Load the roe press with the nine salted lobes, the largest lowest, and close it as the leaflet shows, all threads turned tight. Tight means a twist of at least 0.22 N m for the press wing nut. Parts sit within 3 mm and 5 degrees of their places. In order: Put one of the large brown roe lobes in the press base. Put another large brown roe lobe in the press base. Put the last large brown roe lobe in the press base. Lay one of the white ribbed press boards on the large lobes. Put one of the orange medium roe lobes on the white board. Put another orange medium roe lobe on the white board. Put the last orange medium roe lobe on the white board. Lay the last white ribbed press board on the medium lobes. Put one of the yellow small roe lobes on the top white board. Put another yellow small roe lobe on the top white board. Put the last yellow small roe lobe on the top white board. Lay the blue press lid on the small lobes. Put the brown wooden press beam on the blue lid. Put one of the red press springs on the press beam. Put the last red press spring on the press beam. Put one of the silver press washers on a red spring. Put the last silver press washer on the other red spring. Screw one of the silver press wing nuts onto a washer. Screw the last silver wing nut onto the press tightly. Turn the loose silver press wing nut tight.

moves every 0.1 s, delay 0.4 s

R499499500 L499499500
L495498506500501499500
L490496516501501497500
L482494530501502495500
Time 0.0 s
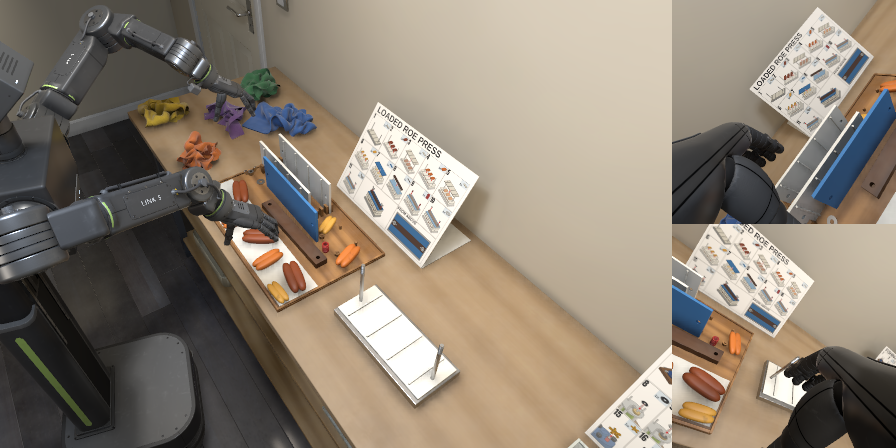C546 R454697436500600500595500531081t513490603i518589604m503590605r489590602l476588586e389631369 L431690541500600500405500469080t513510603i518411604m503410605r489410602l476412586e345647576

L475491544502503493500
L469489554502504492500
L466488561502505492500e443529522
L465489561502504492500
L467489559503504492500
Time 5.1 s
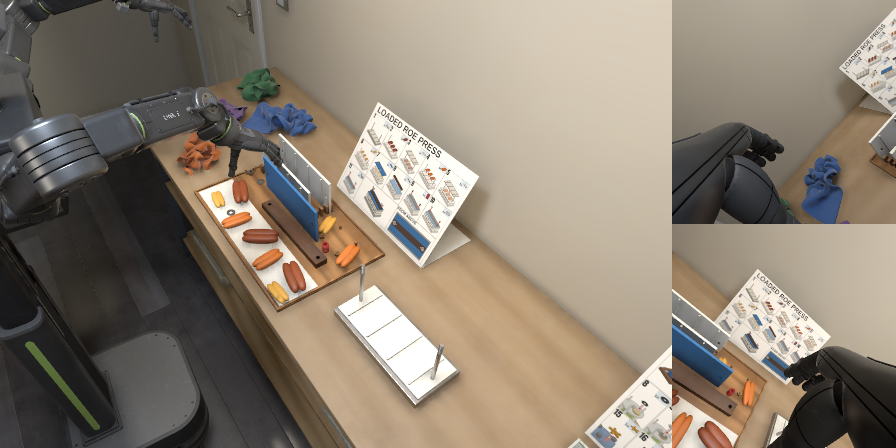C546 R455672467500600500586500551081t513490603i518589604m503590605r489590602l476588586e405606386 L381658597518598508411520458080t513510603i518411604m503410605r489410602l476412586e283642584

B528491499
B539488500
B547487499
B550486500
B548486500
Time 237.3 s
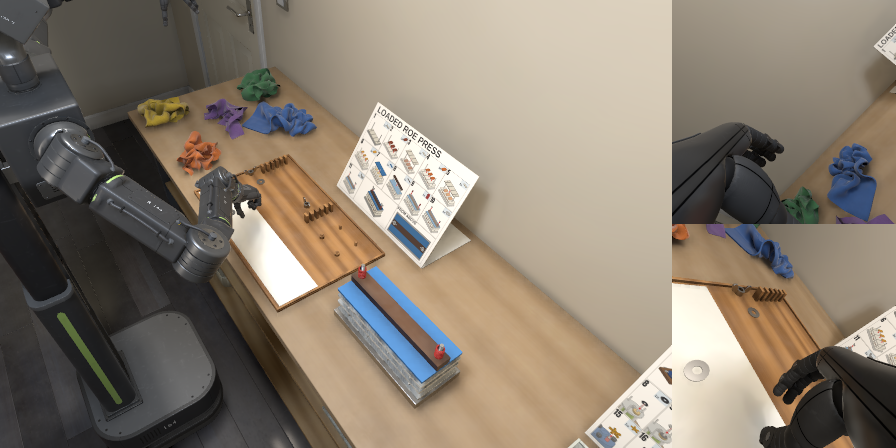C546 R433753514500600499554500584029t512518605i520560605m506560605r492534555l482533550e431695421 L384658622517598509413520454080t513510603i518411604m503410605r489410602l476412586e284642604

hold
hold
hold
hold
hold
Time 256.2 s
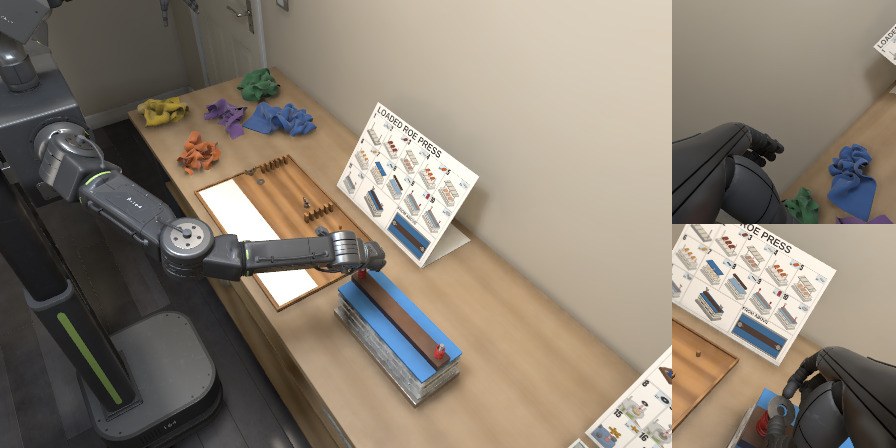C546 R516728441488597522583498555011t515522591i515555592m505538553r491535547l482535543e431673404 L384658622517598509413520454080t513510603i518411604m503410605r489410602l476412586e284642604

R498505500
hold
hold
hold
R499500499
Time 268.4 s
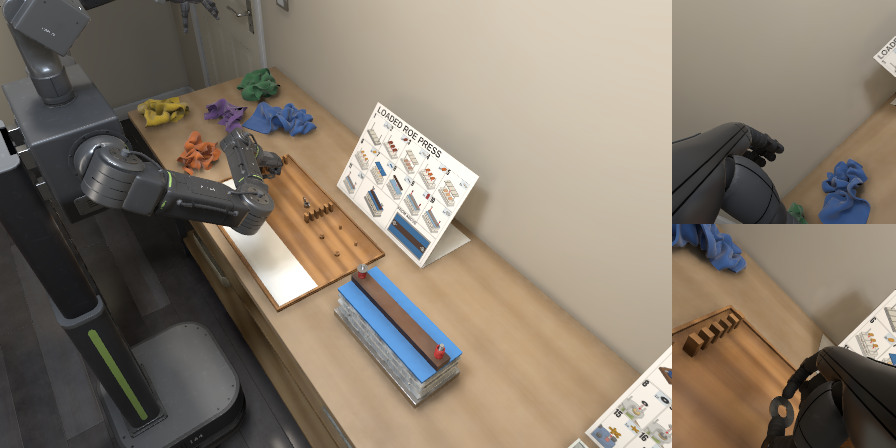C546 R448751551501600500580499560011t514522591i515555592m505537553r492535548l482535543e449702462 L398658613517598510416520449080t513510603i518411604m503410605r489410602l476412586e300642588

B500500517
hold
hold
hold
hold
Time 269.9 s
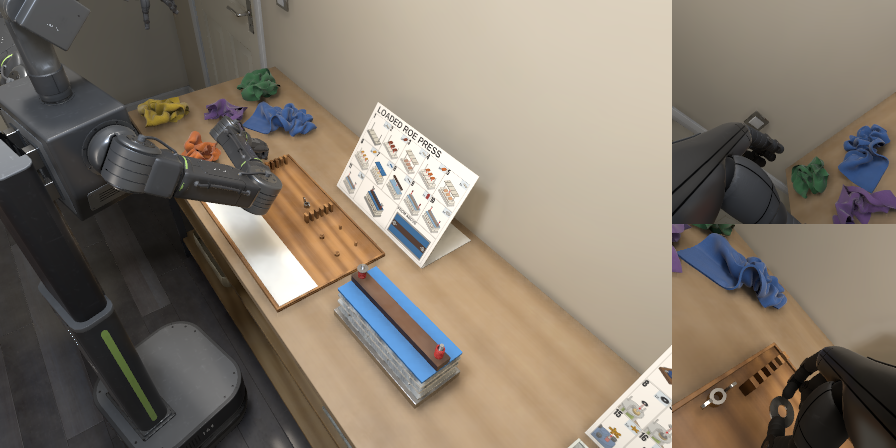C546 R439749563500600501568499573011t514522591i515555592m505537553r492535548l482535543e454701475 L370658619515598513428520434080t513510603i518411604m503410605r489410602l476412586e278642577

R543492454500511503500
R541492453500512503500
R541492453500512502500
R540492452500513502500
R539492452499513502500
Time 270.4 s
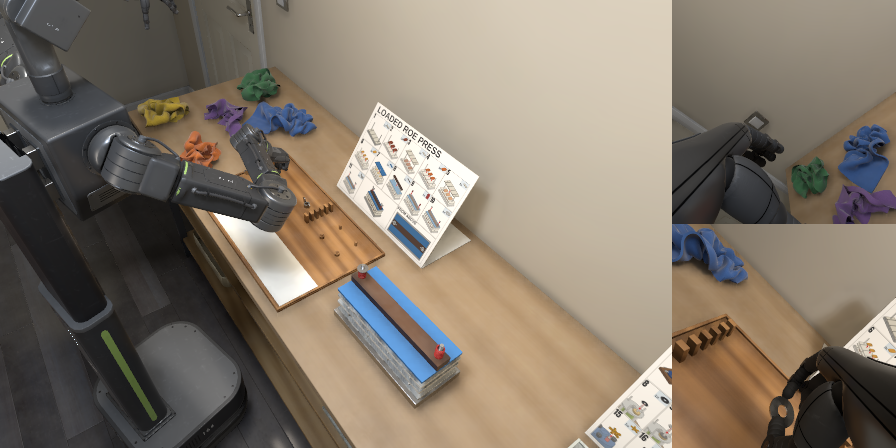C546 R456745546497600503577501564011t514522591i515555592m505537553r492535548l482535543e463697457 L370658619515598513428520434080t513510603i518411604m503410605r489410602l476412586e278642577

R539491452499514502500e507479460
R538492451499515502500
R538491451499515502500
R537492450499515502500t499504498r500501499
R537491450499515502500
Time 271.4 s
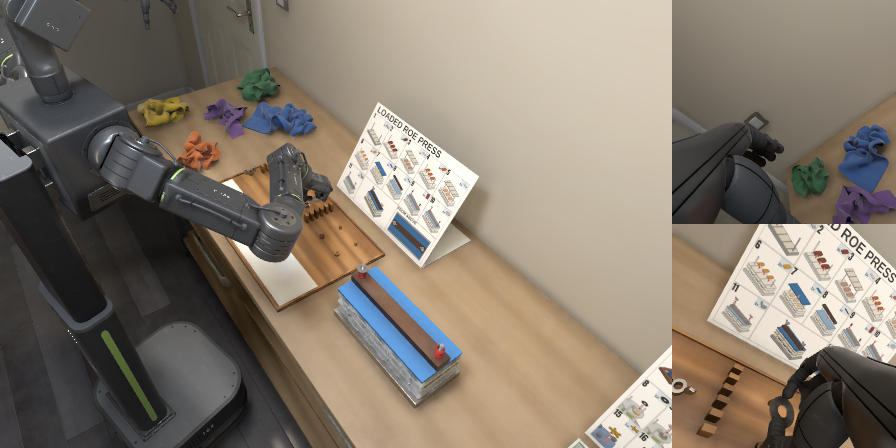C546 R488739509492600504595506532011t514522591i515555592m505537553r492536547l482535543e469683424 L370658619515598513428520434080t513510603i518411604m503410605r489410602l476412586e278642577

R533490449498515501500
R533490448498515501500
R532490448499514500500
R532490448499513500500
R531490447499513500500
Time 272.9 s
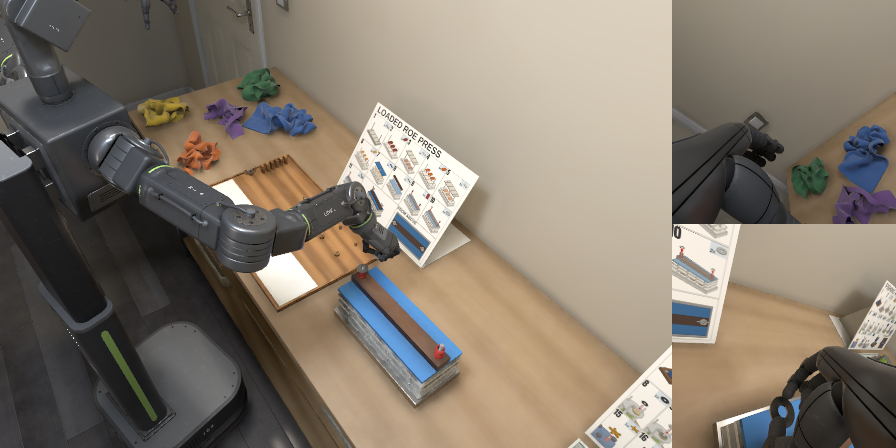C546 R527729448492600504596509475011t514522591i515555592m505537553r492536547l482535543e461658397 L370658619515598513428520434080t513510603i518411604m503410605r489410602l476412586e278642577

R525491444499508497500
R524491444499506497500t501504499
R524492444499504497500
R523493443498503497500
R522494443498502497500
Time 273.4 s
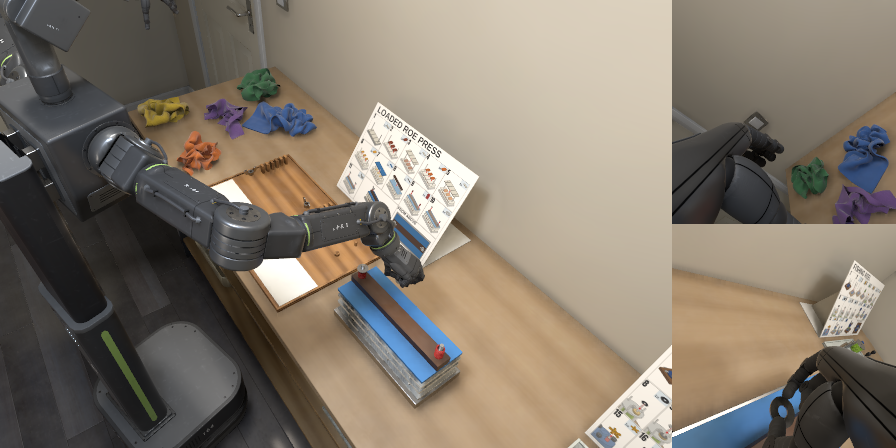C546 R539726426494600503593507463011t514522591i515555592m505537553r492536547l482535543e459654395 L370658619515598513428520434080t513510603i518411604m503410605r489410602l476412586e278642577

R521497444498502497500
R519501447498502497500
R514508458498501497500
R509513471
R504512484
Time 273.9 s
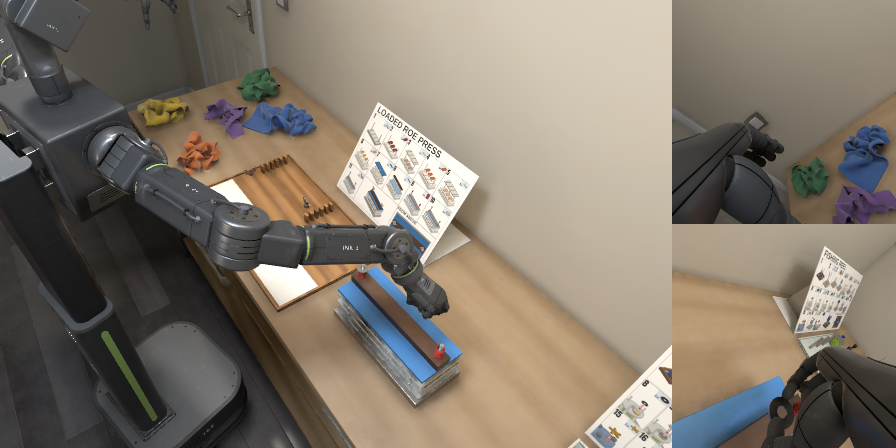C546 R549723404497600502590504457012t514522591i515554592m505537553r492536547l482535543e459654395 L370658619515598513428520434080t513510603i518411604m503410605r489410602l476412586e278642577

hold
hold
hold
hold
hold
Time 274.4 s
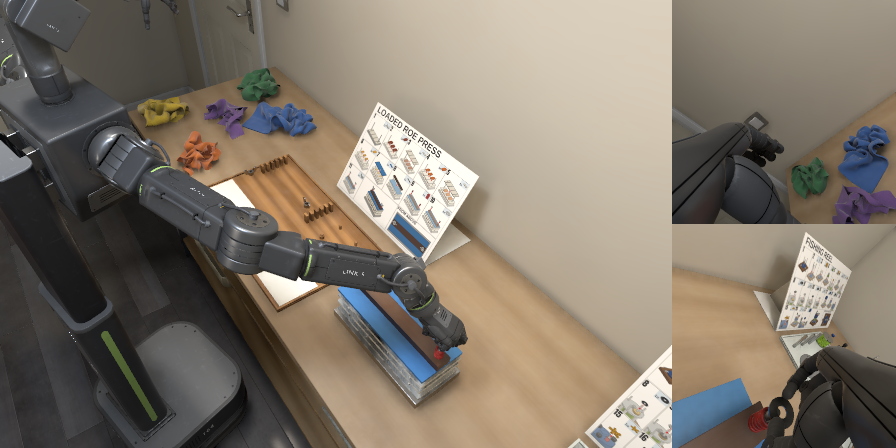C546 R555726388500600501590501456012t514522592i515554592m505537553r492536547l482535543e461660398 L371658619515598513428520434080t513510603i518411604m503410605r489410602l476412586e278642577

hold
R498499501
hold
R498499501
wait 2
R499499500501500500500
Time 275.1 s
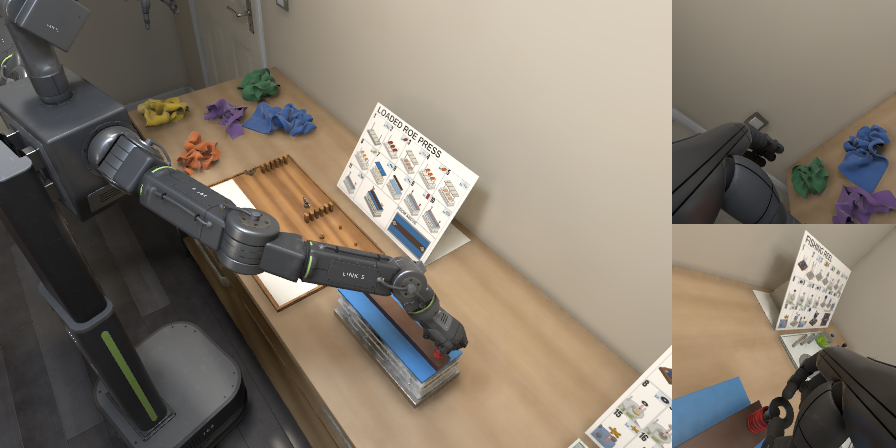C546 R555727388500600500590500456012t514522592i515554592m505537553r492536547l482535543e461661399 L371658619515598513428520434080t513510603i518411604m503410605r489410602l476412586e278642577

R499500499503500500500
R500501499505500501500
R500502499505500501500
R500502500
R499502500
R499503500
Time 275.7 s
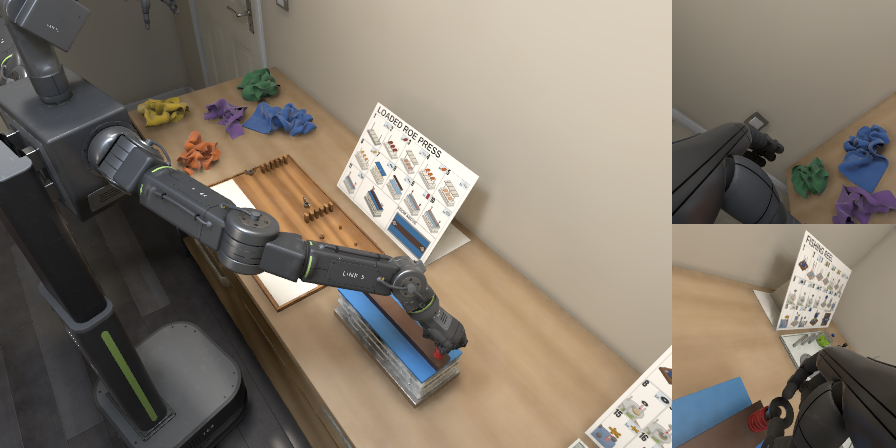C546 R555727388500600501590500456012t514522592i515554592m505537553r492536547l482535543e461661399 L371658619515598513428520434080t513510603i518411604m503410605r489410602l476412586e278642577

R498503499
R498504499
R498504500
R499505500
R499505500
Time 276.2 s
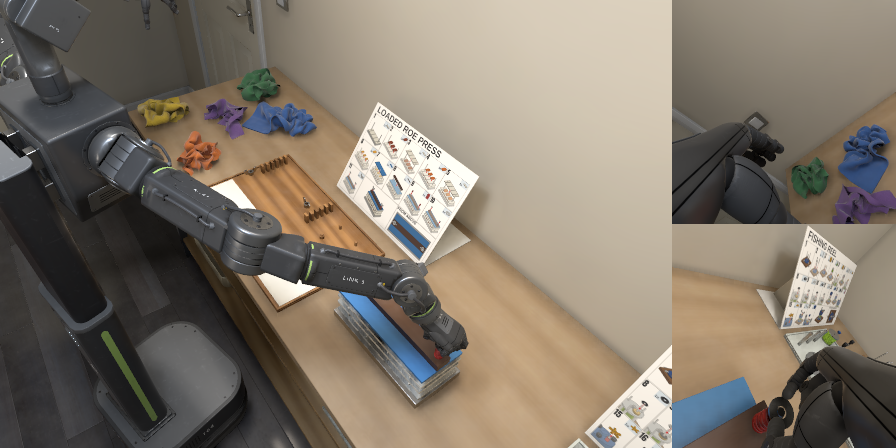C546 R555728388499600505590503456012t514522592i515554592m505537553r492536547l482535543e462663400 L371658619515598513428520434080t513510603i518411604m503410605r489410602l476412586e278642577

R499504500
R498502500
hold
hold
hold
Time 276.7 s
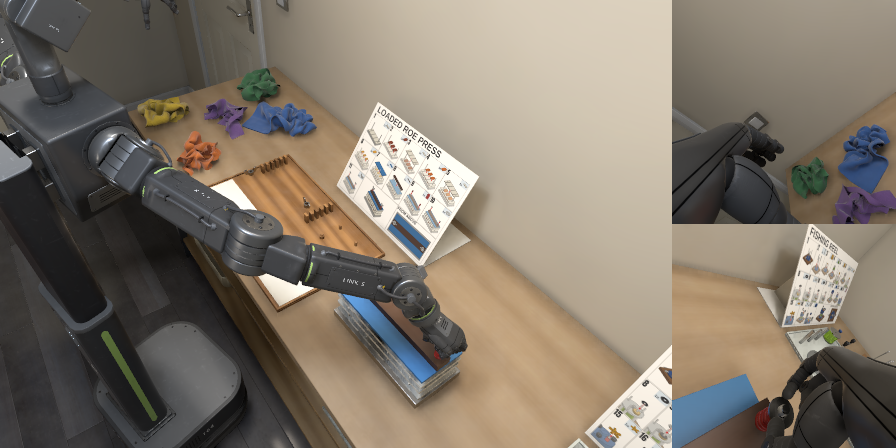C546 R555730388499600505590503456012t514522592i515554592m505537553r492536547l482535543e462664400 L371658619515598513428520434080t513510603i518411604m503410605r489410602l476412586e278642577

hold
hold
hold
R498498500
hold
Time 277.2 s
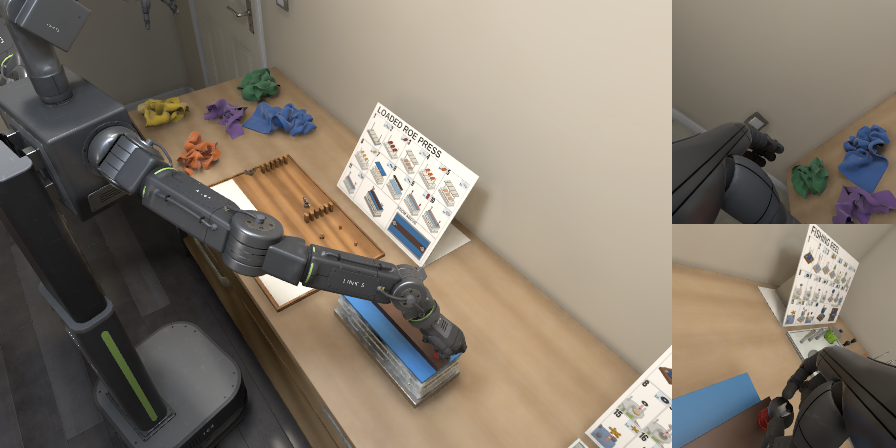C546 R555731388499600505590503456012t514522591i515554592m505537553r492536547l482535543e462664401 L371658619515598513428520434080t513510603i518411604m503410605r489410602l476412586e278642577

Rt500505498
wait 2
Rt500503499i500497499
R498498500t500499500i500499500
R498497500i500501500
Rt500498500i500502500
R498496500t500497500i500503500
R498494500t499494500i499507500m500499503r500499502l500499501
R498485501t499496499m500500505r500499503l500500503
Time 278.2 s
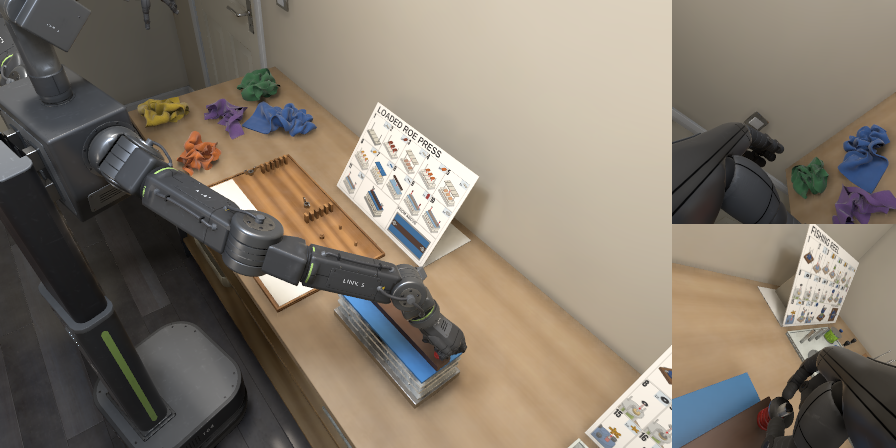C546 R555731388499600505590503456012t514522591i515555592m505537553r492536547l482535543e462664400 L371658619515598513428520434080t513510603i518411604m503410605r489410602l476412586e278642577

R497475505501500501500m500500505l500499503
R489472523502495504500t500500499m500500505r500499505l501497503
R480475543504489509500m500500504l500498504
R471485561505481512500t500501500r500499504
R466494570507474514500
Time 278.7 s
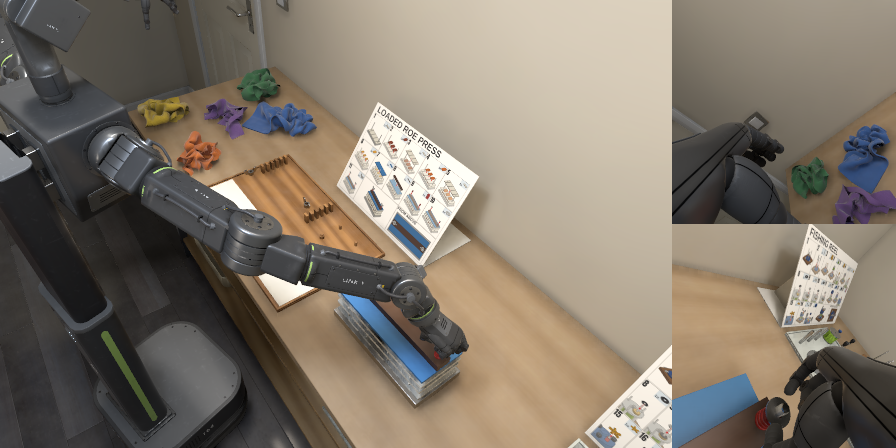C546 R555729388499600505590503456020t514516591i514561592m505537556r492535549l482535544e462663400 L371658619515598513428520434080t513510603i518411604m503410605r489410602l476412586e278642577

R463502573508470513500
R461506574510468512500l501500501
R459508573511467511500
R458509573513466510500
R457510572514465508500
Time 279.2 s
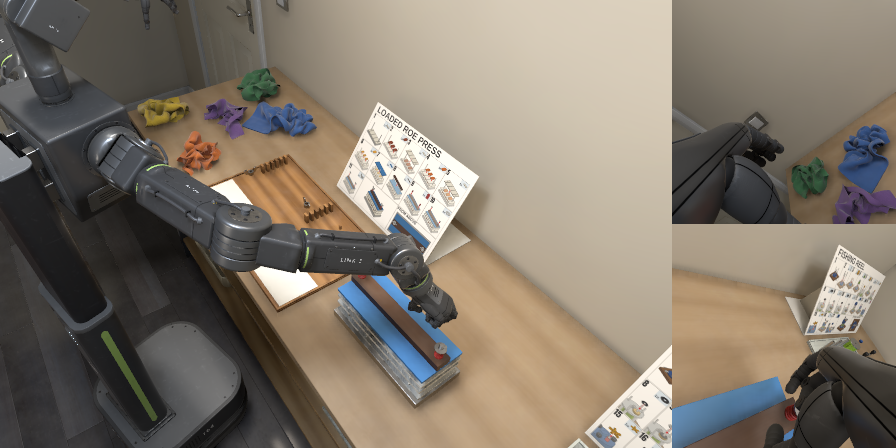C546 R548722404487599508595514471021t514516590i514562592m505537562r492533555l482533549e459654395 L370658619515598513428520434080t513510603i518411604m503410605r489410602l476412586e278642577

R456510572515464506500
R455510571515464504500
R454511571516463503500
R454511570516463501500
R453511570517463500500
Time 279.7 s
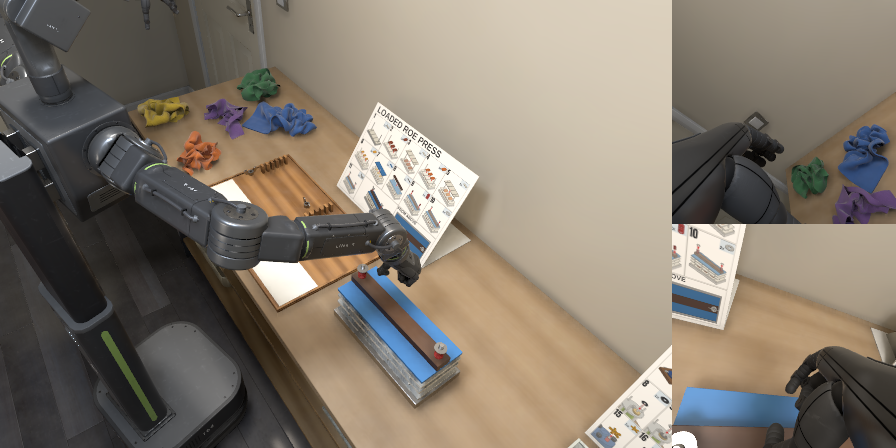C546 R532725433469594511594529518020t514517590i514562592m505537562r492533555l482533550e458653394 L370658619515598513428520434080t513510603i518411604m503410605r489410602l476412586e278642577

R453511570517464499500
R452511570517464498500e512525519
R451512569516465496500e513526523
R450511569515466495500
R449511568514467494500
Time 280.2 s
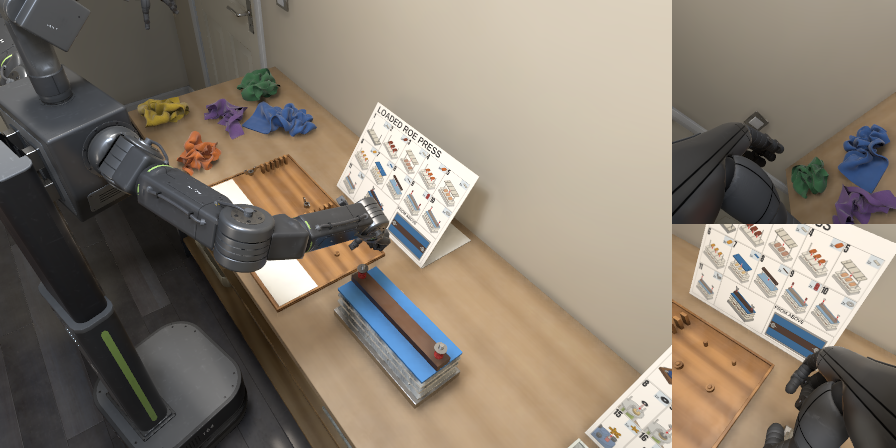C546 R514729461460591512572523566020t514517590i514562592m505537562r492533555l483533550e460658397 L370658619515598513428520434080t513510603i518411604m503410605r489410602l476412586e278642577

R448511568514468493500
R448511567513469493500
R447511566512471492500
R447511565510472491500e509530545
R446510565509474490500e508527549
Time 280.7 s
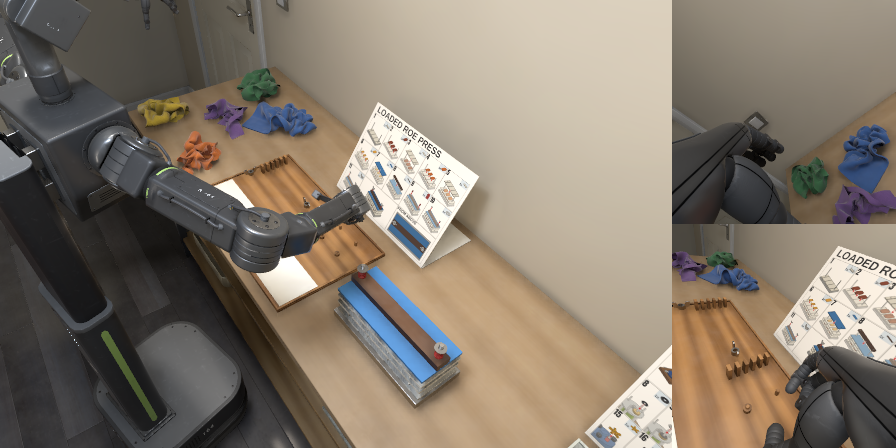C546 R495734488459591511533504594020t514517590i514562592m505537562r492533555l483533550e465668406 L370658619515598513428520434080t513510603i518411604m503410605r489410602l476412586e278642577

R446511565507475489500
R445511564506477489500
R445511563504479488500
R445511563503480488500
R444512562502481487500e494515568
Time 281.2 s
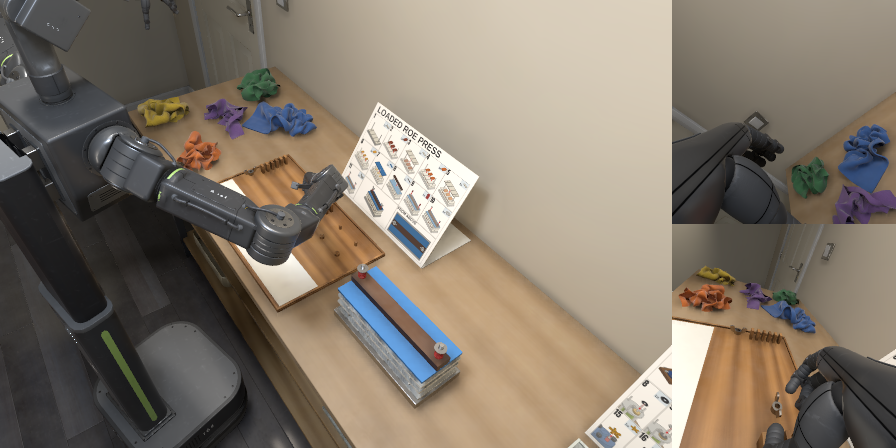C546 R475738515465593509493488599020t514517590i514562592m505537562r492533555l483533550e469680421 L370658619515598513428520434080t513510603i518411604m503410605r489410602l476412586e278642577

R443513562501482487500e489512571
R443514561500485487500e485508573
R443516560500487487500e478507573
R444519557499492487500
R448522552498496488500
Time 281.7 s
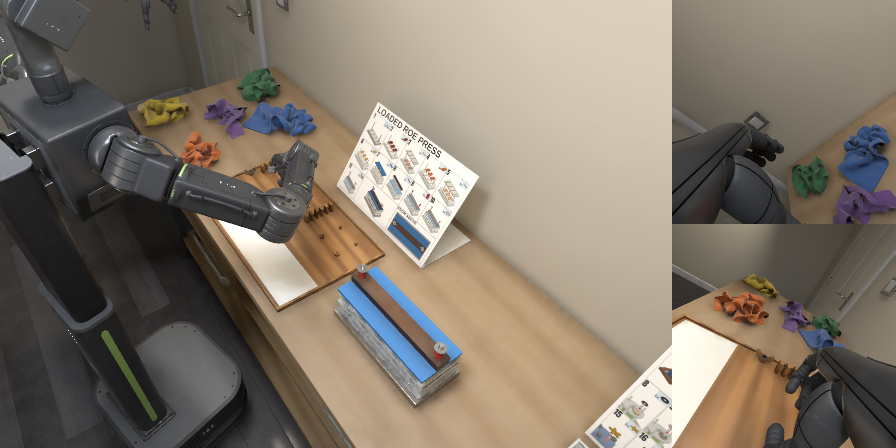C546 R454744540478597505461486591020t514517590i514562592m505537562r492533555l483533550e469690445 L370658619515598513428520434080t513510603i518411604m503410605r489410602l476412586e278642577

R458525540498500490500
R471525527499501493500
R485519514
hold
R499504500
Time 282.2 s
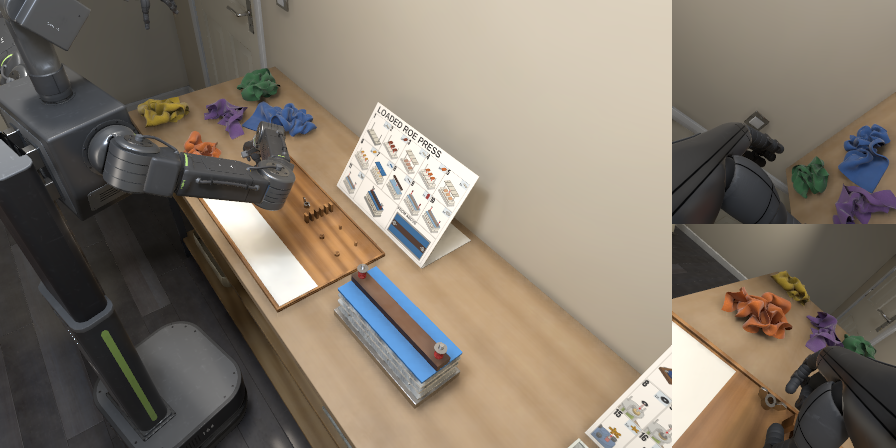C546 R432751564494600501445496583020t514517590i514562592m505537562r492533555l483533550e460693474 L370658619515598513428520434080t513510603i518411604m503410605r489410602l476412586e278642577

hold
hold
hold
hold
hold
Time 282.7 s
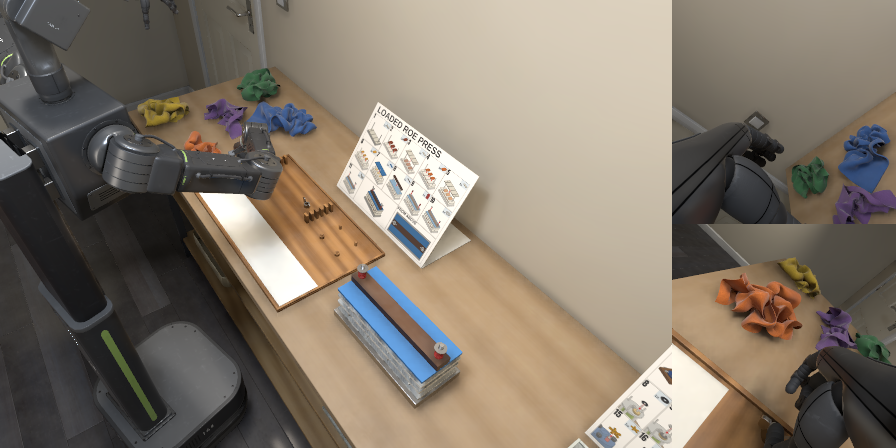C546 R425758572500600500445500584020t514517590i514562592m505537562r492533555l483533550e453695483 L370658619515598513428520434080t513510603i518411604m503410605r489410602l476412586e278642577

R502500497
hold
hold
hold
hold
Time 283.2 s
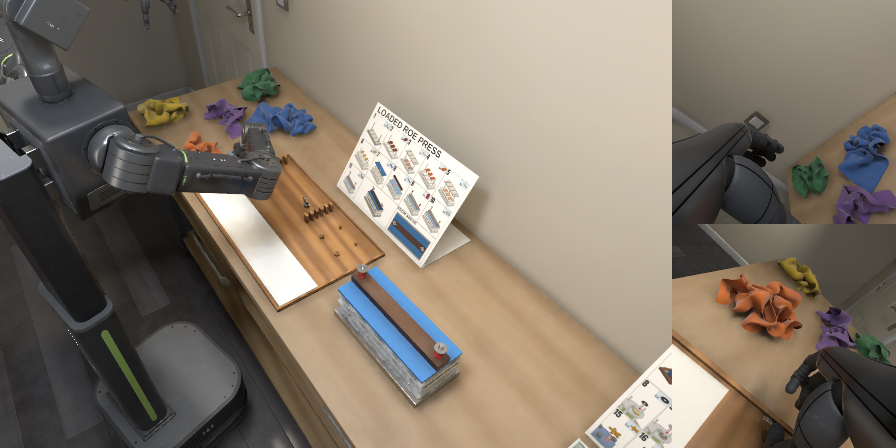C546 R425758572500600500446500584020t514517590i514562592m505537562r492533555l483533550e453695483 L370658619515598513428520434080t513510603i518411604m503410605r489410602l476412586e278642577

Rm500500501
Rt500497505i500505506m500500507
Rt501488512i501514512m499505523
Rt501479513i502522511m499527538
Rt501478507i505519505m500548533
Rt498485501i505510500
Rt498493499i504503499m502527503
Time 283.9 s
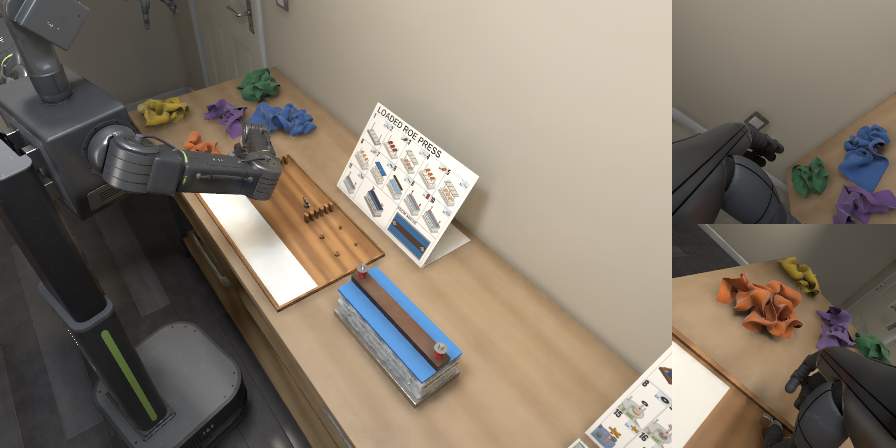C546 R425758571500600500446500584024t514515594i514566596m505537567r492533555l483533550e453695482 L370658619515598513428520434080t513510603i518411604m503410605r489410602l476412586e278642577

Rm501511500
Ri501501500
Rt500505501i500492501m500494500
Rt500510501i500485501m500489500
Rt500512501i500486501m500489500
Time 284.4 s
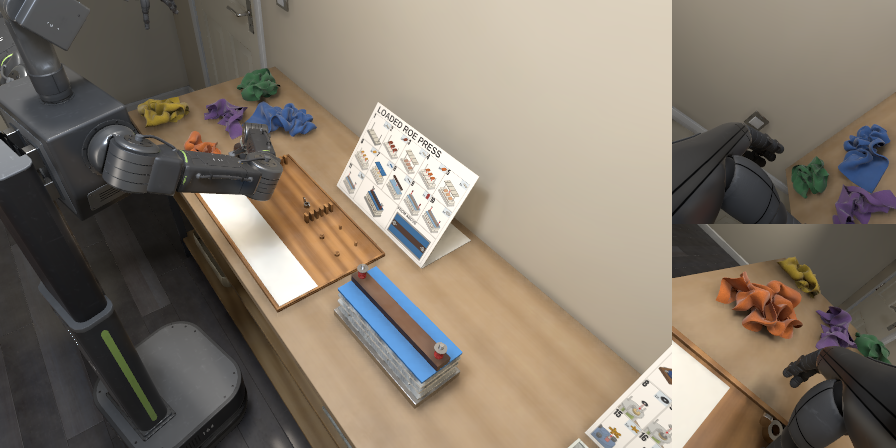C546 R425758571500600500446500584081t513490603i520588604m505586605r492533555l483533550e453695482 L370658619515598513428520434080t513510603i518411604m503410605r489410602l476412586e278642577

Rt500512500i500488500m500488500
Rt500511500i500488500m500488500
Rt500511500i500489500m500488500
Rt500512500i500488500m500488500
Rt500511500i500488500m500488500
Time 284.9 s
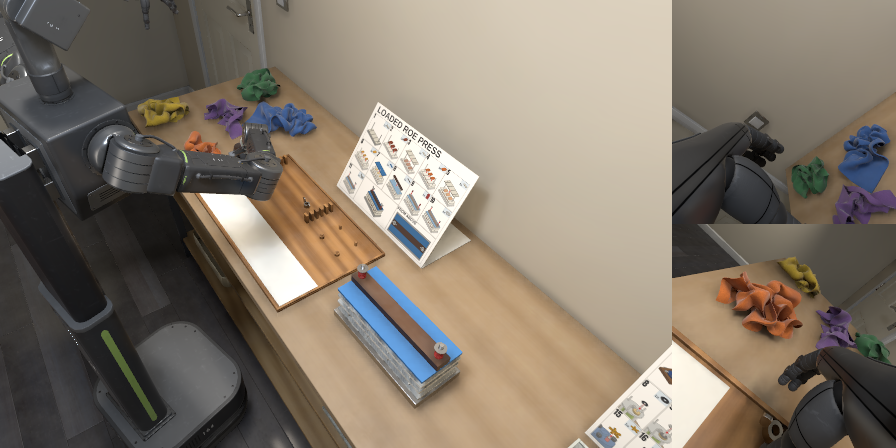C546 R425758571500600500446500584062t513501605i520574606m505577605r492533555l483533550e453695482 L370658619515598513428520434080t513510603i518411604m503410605r489410602l476412586e278642577

Rt500510500i500494500m500489500
Rt500509500i500496500m500494500
Rt500504500m500497500
Rt500501499i500498499m500498499
Rt500502500i500499500m500499500
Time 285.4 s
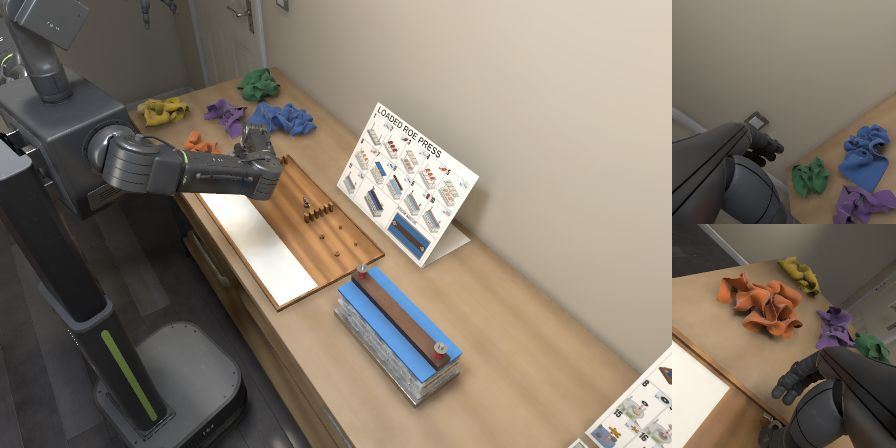C546 R425758571500600500446500584026t513518605i520555606m505558606r492533555l483533550e453695482 L370658619515598513428520434080t513510603i518411604m503410605r489410602l476412586e278642577

Rt500502500
R500501498
R501506498
R502511498
R501513498
R501511498
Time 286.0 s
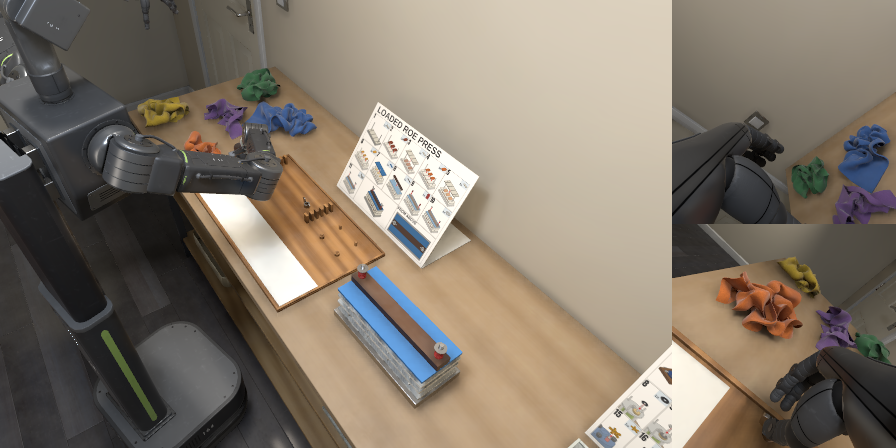C546 R425758571500600500446500584015t513525605i520552606m505553606r492533555l483533550e453695482 L370658619515598513428520434080t513510603i518411604m503410605r489410602l476412586e278642577

R500507499
hold
hold
hold
R500499498t500502500i500497500m500498500
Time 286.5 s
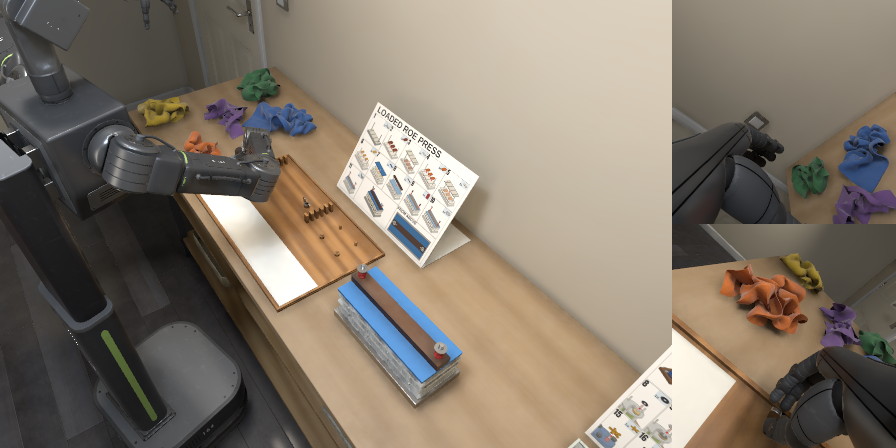C546 R426762571500600500445500584014t513526605i520552606m505553606r492533555l483533550e452697482 L370658619515598513428520434080t513510603i518411604m503410605r489410602l476412586e278642577

Rt500505500i500494500m500494500
Rt500505500i500494500
Rt500505500i500493500m500494500
Rt500505500i500494500m500494500
Rt500505500
Rt500504498m500498498
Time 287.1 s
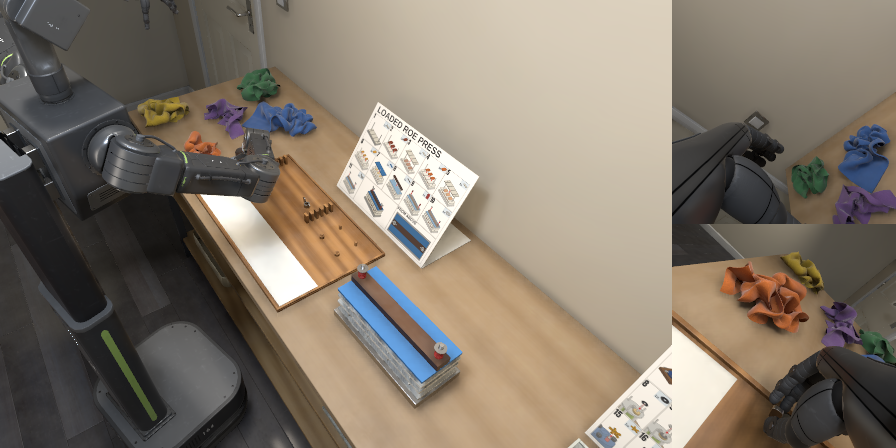C546 R426763571500600500446500584010t513528605i520550606m505550606r492533555l483533550e452698483 L370658619515598513428520434080t513510603i518411604m503410605r489410602l476412586e278642577

Rt501509496i498495498m499497497r500501498l500500498
Rt501510496i498494498m499496497r500500497
Rm500495498
Rt500505499i499496499m500497499r500500498l501500498
Rr500500498
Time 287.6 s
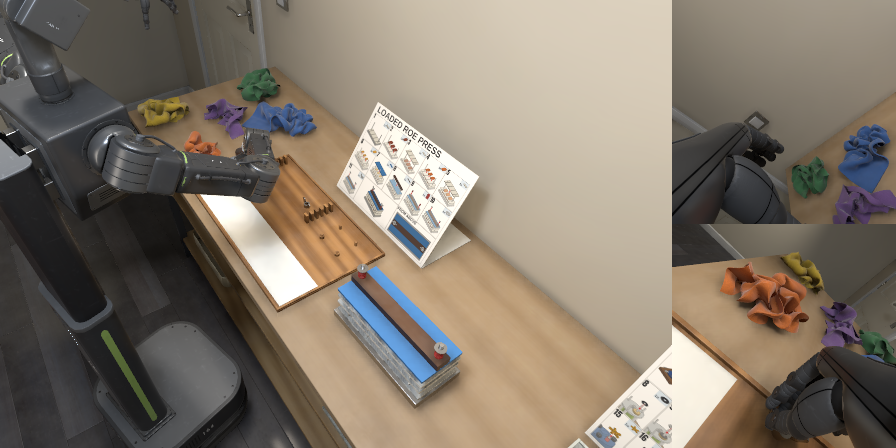C546 R426763571500600500446500584000t513531605i521544606m506545606r492533555l483533550e452697483 L370658619515598513428520434080t513510603i518411604m503410605r489410602l476412586e278642577

Rr500500498l500500498
Ri499497499
hold
R500499498r499501499l500501499
R500499496500498500500
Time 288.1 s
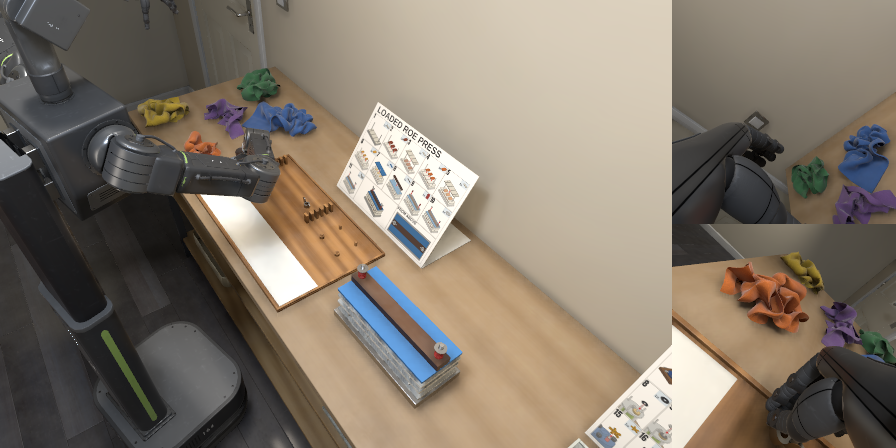C546 R426763571500600500446500584000t513533604i520542606m505544605r492534552l483533547e452698483 L370658619515598513428520434080t513510603i518411604m503410605r489410602l476412586e278642577

R501499495500495500500
R501498494500494500500
R501498493500493500500
R501498493500493500500
R501499492500492500500
R501499492500492500500
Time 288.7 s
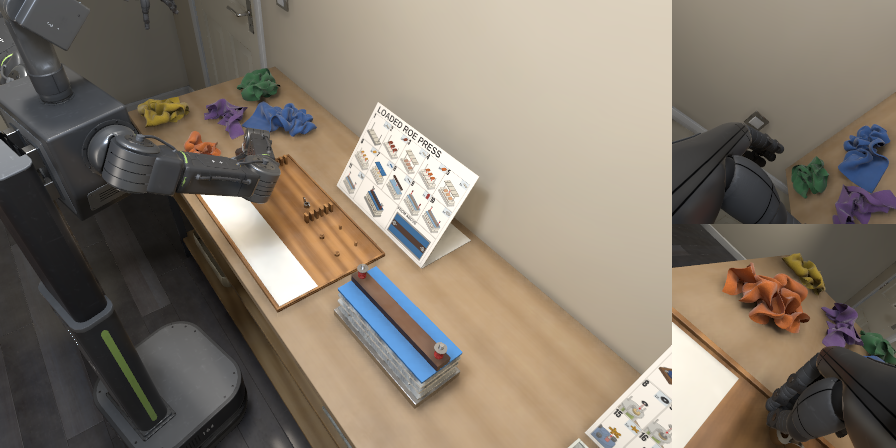C546 R426763571500600500444500583000t513533604i520542606m505544605r491534550l482534545e452697482 L370658619515598513428520434080t513510603i518411604m503410605r489410602l476412586e278642577

R501499491500491500500
R501499491500490500500
R501499490500489500500
R501499490500489500500
R502499490500489500500
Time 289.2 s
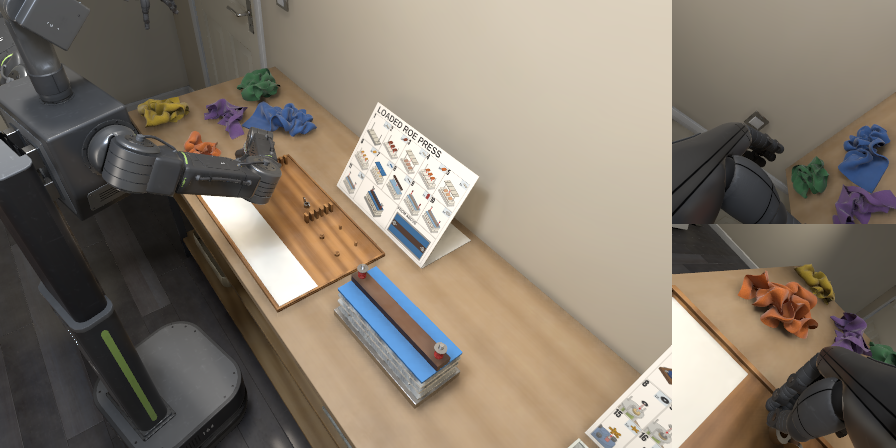C546 R426763568500600500436500577000t513533604i520542606m505544605r491534550l482534545e452697481 L370658619515598513428520434080t513510603i518411604m503410605r489410602l476412586e278642577

R502499490500489500500
R502499490500489500500
R502499490500490500500
R502499491500491500500e502497501
R502500492500492500500
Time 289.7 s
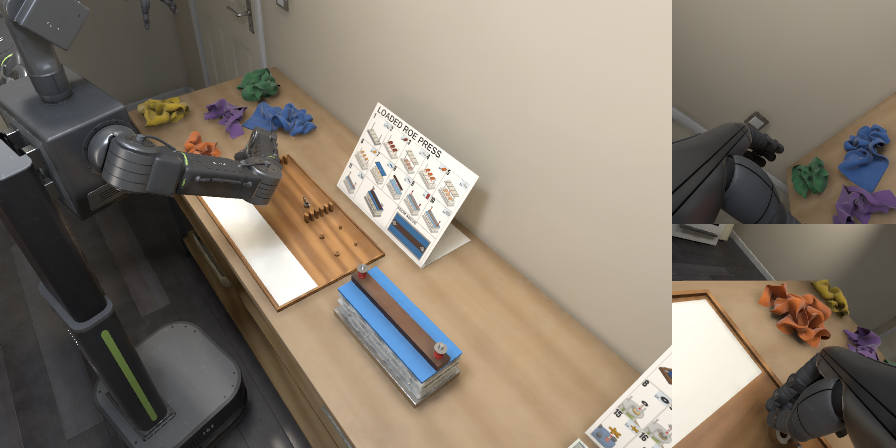C546 R427763565501600500426500567000t513533604i520542606m505544605r491534550l482534545e453698481 L370658619515598513428520434080t513510603i518411604m503410605r489410602l476412586e278642577

R501500493500493500500
R501500493500494500500
R500500494500494500500
R501500494500494500500
R500500495500495500500
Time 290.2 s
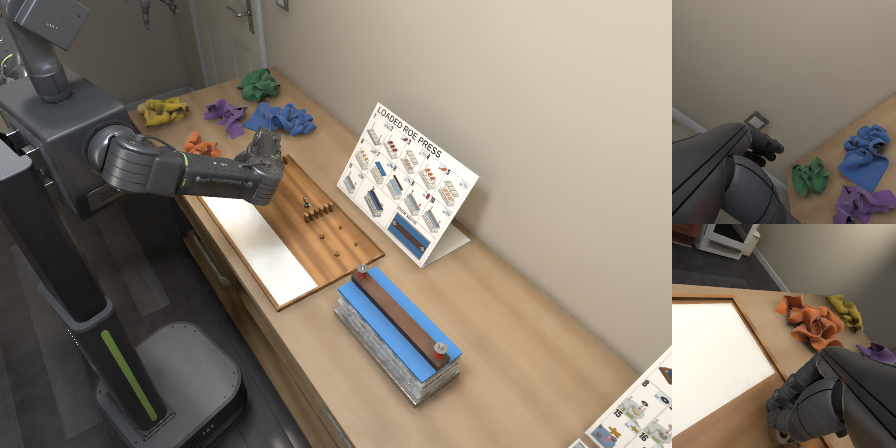C546 R427763562501600500417500556000t513533604i520542606m505544605r491534550l482534545e454697480 L370658619515598513428520434080t513510603i518411604m503410605r489410602l476412586e278642577

hold
hold
hold
Ri499498499r500501499
Rt500502500i500499500m500499500r500501500
